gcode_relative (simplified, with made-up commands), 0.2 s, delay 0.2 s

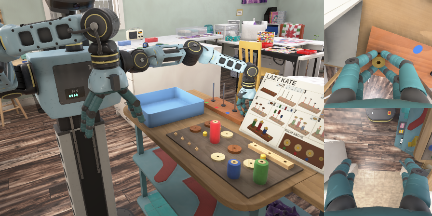R 508 -43 1154, 0 0 -100, 0 100 0, 112, tips 19 -66 131, 19 66 131, -19 66 131, -19 -66 131. L 222 769 870, 0 0 -100, -98 -20 0, 6, tips 18 13 131, 19 -9 132, -19 -6 131, -19 9 132. Base. Camera 1049 -229 1408, -80 48 -37, 53 85 -5

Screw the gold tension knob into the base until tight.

T2 G91 G1 X0.2 Y-0.6 Z-0.7 A-0.1 B0.0 C-23.8 S0.0
T2 M100 (index) 0.0 1.2 -1.2
T2 M100 (middle) 0.0 1.3 -1.3
T2 M100 (ring) 0.0 -1.4 -1.0
